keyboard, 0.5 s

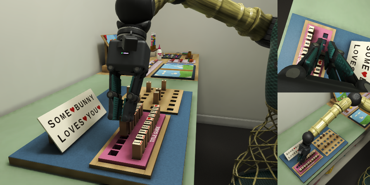R -34 170 406, -11 91 -40, -96 0 27, 15. Camera 1036, 0 30 95, 100 -1 0

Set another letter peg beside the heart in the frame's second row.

> f26 x7
